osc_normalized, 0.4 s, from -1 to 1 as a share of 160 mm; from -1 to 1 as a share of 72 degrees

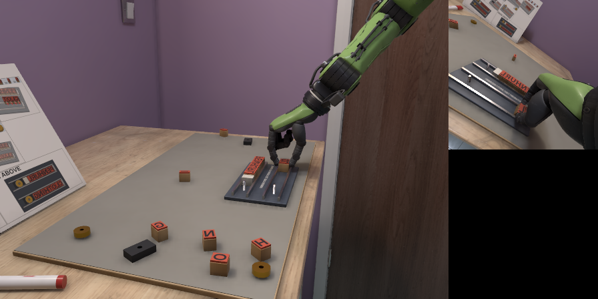R 294 -438 44, 3 1 -100, 70 -71 2, 9, tips 15 29 124, 15 62 125, 7 45 63, -10 43 55. Base. Camera 822 204 320, -48 -83 -29, -87 50 0

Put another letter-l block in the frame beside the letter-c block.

[-0.009, -0.009, -0.008, 0.002, 0.002, 0.000, 1.00, -0.005, -0.030, 0.011, -0.005, 0.034, 0.015, 0.000, 0.000, 0.000, 0.000, 0.000, 0.000, 0.000, 0.000, 0.000]
